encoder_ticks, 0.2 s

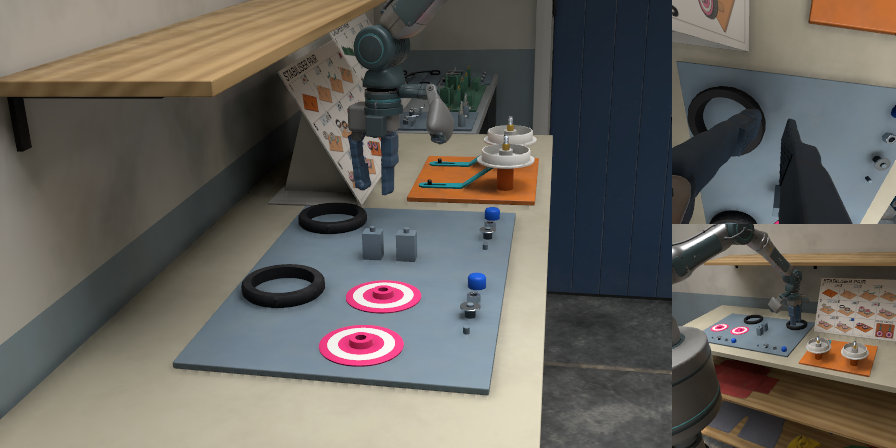R joints 39 65 70 3 45 -100, 568 -415 74, 2 4 -100, -85 52 0, 30. Torso joints 320. Base. Camera 818 1022 536, -10 -93 -34, -99 13 -5
2487,2786,2848,2087,2560,914,30,320,0,0,2048

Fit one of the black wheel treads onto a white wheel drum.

2456,2827,2789,2062,2570,862,30,320,0,0,2048
